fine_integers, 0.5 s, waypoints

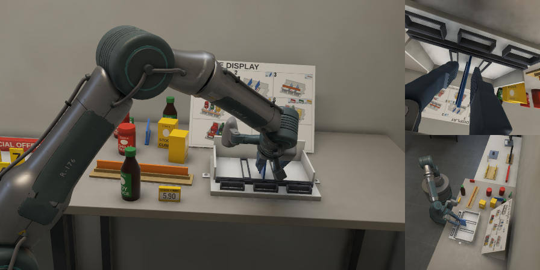R 176 -678 76, 61 -36 -71, 52 85 1, 30. Base. Camera -615 10 581, 78 -49 -38, -51 -86 5
17552,-67806,7580,6461,22818,-2556,2974,0,0,0

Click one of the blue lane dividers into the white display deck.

20169,-70274,6933,6427,22821,-2535,1875,16,-15,3
